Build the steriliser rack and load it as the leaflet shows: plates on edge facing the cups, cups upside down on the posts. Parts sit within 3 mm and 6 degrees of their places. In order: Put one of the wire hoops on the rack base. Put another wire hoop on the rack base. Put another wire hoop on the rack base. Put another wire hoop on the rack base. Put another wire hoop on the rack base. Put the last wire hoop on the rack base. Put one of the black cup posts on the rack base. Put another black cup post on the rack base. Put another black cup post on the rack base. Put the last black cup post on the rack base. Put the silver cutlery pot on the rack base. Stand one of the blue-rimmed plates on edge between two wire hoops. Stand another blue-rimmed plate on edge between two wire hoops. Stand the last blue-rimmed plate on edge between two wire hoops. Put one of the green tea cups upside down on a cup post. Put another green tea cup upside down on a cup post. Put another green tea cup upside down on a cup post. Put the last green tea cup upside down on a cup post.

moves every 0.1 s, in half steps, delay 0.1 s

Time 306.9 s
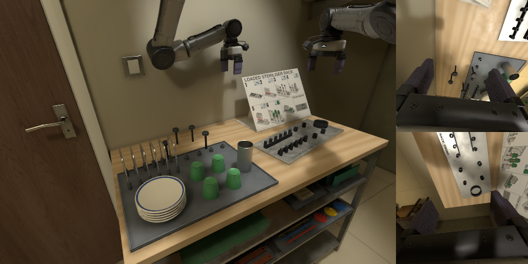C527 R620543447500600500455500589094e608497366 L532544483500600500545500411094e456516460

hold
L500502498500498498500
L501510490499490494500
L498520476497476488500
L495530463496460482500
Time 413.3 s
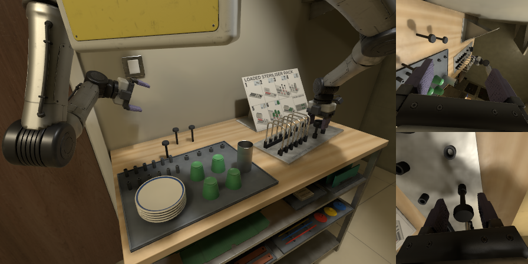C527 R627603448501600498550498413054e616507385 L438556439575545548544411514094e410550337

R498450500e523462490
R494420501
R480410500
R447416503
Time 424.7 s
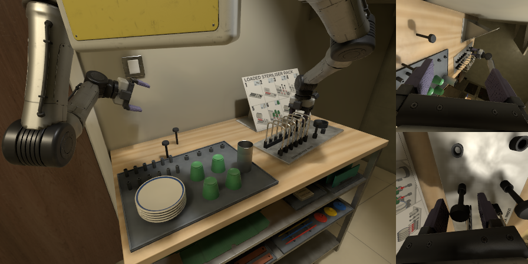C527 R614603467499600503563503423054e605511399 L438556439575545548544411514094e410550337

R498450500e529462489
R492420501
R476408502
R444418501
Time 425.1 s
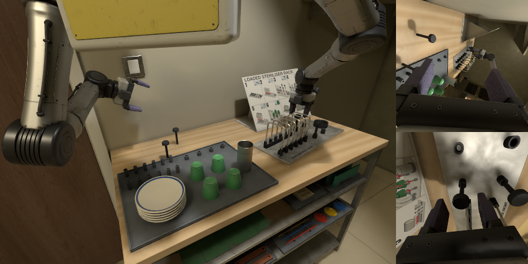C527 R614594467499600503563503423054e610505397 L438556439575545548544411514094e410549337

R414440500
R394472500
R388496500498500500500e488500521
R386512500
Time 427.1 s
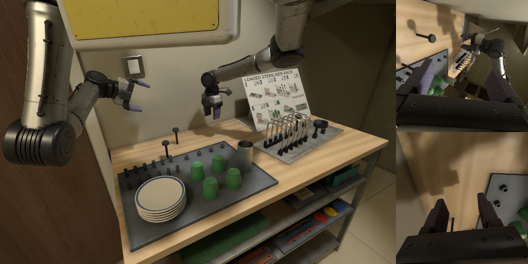C527 R505593467500600500564500423054e568518424 L438556439575545548544411514094e410550337

R432508500e440506515
R464504501
hold
R502500500
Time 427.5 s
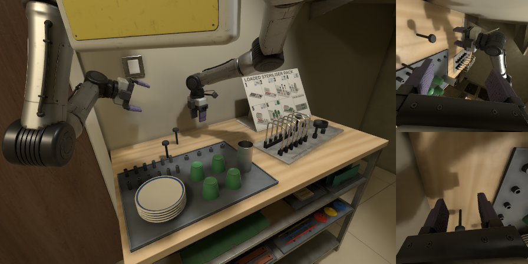C527 R490595467500600500564500423054e555520426 L437556439575545548544411514094e410550337

hold
hold
B499502500
B493508500
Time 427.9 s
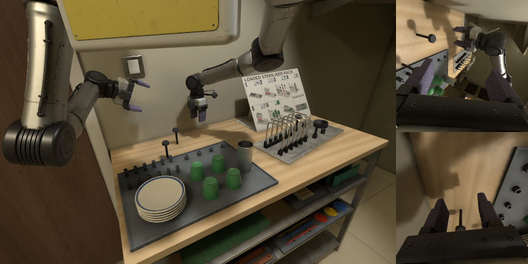C527 R490595467500600500564500423054e555520426 L438556439575545548544411514094e410550337

B483519500
B473532500
B466540500
B464542500
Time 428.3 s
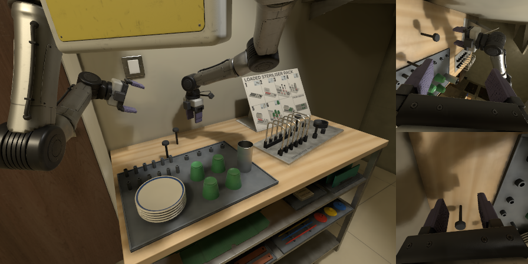C527 R483595463500600500564500423054e547520422 L430556435575545548544411514094e402550333

B467538500
B475529500
B487516500
hold
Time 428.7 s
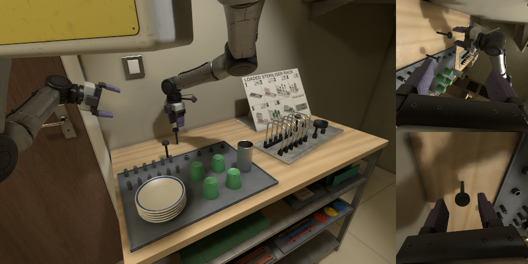C527 R463595454499600500564501423054e529520413 L410556426575545548544411514094e383550324

hold
hold
hold
hold
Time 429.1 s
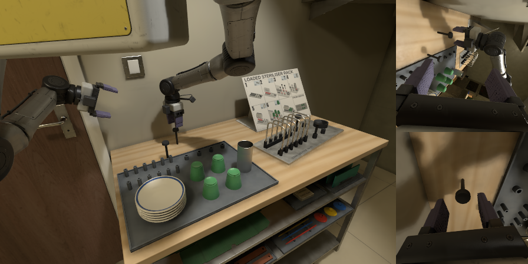C527 R463595454500600500564500423054e528520413 L410556426575545548544411514094e382550323

hold
hold
hold
hold
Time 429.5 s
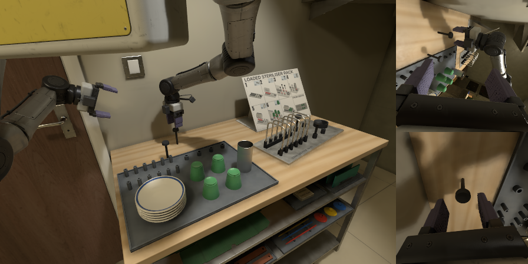C527 R463595454500600500564500423054e528520413 L410556426575545548544411514094e382550323

hold
hold
hold
hold
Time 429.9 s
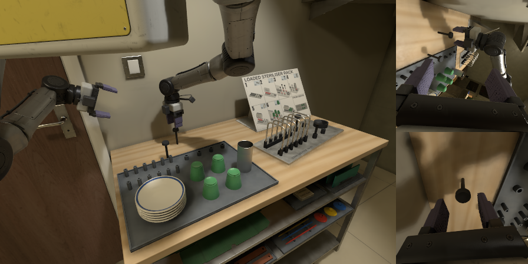C527 R463595454499600500564500423054e528520413 L410556426575545548544411514094e382550323

hold
hold
R500522498
R500542496
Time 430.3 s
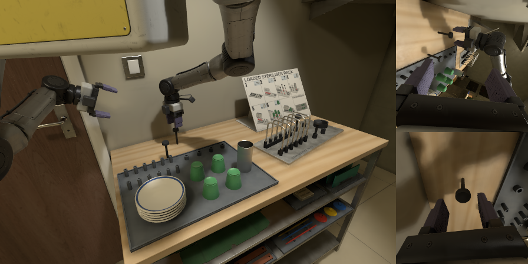C527 R463595454499600500564500423054e528520413 L410556426575545548544411514094e382550323

R499554494
R498550498
R500532500
hold
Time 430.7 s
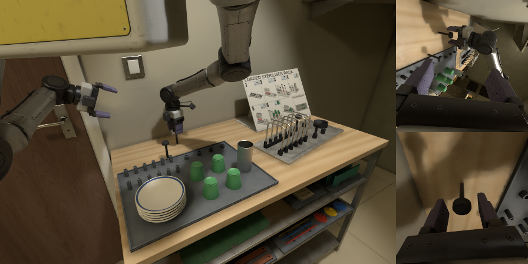C527 R463605453499600500564500423054e524524411 L410556426575545548544411514094e382550323

hold
R502500502500500498473
hold
R500500500
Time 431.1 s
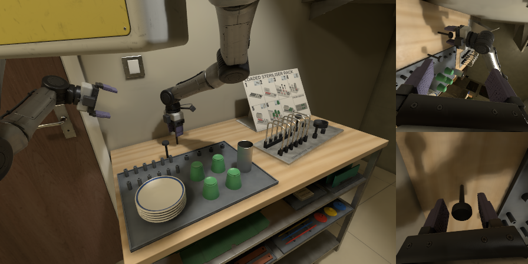C527 R463606453500600500564500423054e523525410 L410556426575545548544411514094e382550323

hold
hold
hold
hold
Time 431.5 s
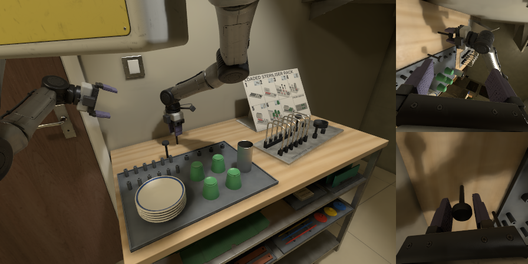C527 R463606453500600500564500423033e523525410 L410556426575545548544411514094e382550323

hold
hold
R500500500500500500496
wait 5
R500478500
R502456500
R520436500
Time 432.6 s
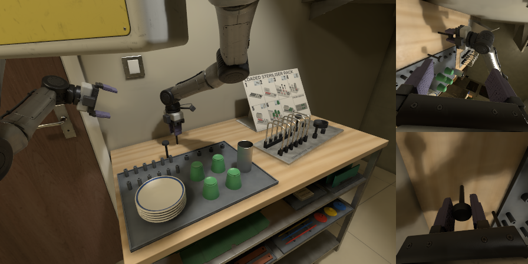C527 R463605453500600500564500423030e523524411 L410556426575545548544411514094e382550323

R543436496
R577456493
R603482491e594476480
R618498489e597478471
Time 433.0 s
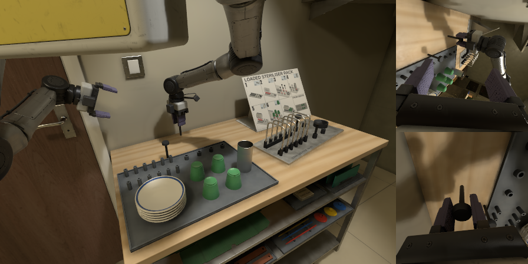C527 R471593453500600501564500423030e536519411 L410556426575545548544411514094e382550323

R620500489e594480464
R620500489e588480460
R620500489e584478457
R620498489e578476457
